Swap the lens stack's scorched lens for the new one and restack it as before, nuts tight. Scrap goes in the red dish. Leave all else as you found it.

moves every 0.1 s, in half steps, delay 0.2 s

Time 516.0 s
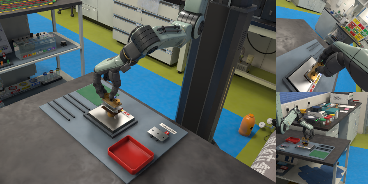C534 R482633445500600500411500547014t519539648i531570650m508574649r487549576e559584506

R500498500500494500500r500500497
R500498500500466500500r500501497
R500500500500438500500
R500500500500428500500r500501497
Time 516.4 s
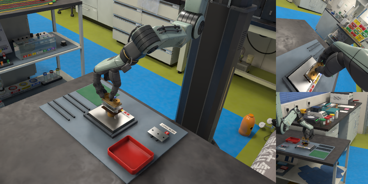C534 R482633445500600500409500542014t520539648i531570650m508574650r487549572e559585506

R500500500498430501500t501518495i499492497m499491497
R500500500498434501500t501521493i498490496m499490496r500501498
R499498498498438501500t501522492i498490496r500502499
R498498499498440501500m500490496r499502499
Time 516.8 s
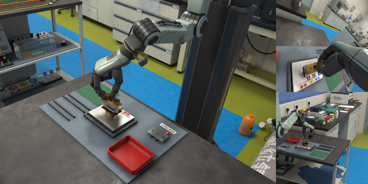C534 R483633445501600500401501490014t521539649i531570650m508573650r487550569e565587517

R498500501498442501500
R498498499498442501500
R499498498500444500500
R499500498500444500500
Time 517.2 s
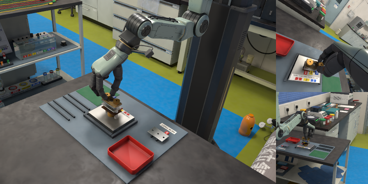C534 R483633445501600500413501451013t521539648i531570649m507572649r486552568e567588523

R498500499500442500500
R498498499500442500500
R499498496500440500500t499522493m500491496
R499498496499438498500
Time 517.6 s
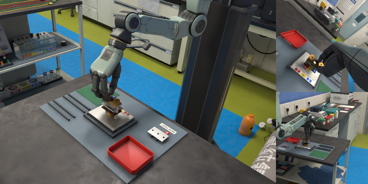C534 R483633445500600500446500416013t521538648i531570649m507572649r486552568e565588523

R498500499499434498500
R497500497499430498500
R499498496499448498500
R499498496499478498500
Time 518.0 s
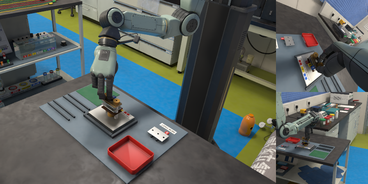C534 R483633446500600500492500400013t521538649i531569649m508572649r486552568e556586519

hold
hold
Rt499517495i499494498m500494498
Rt500505499i500498500m500498500
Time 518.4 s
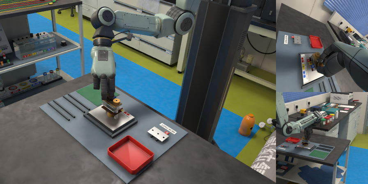C534 R483633446500600499509499400013t521538649i531569649m508571649r486552568e550585517

R499498496t500499500i500501500m500501500
R499498496502500499500
Ri500501499m500501499
Rt499501500i500501500m500502500
Rt499499499i500504500m500504500
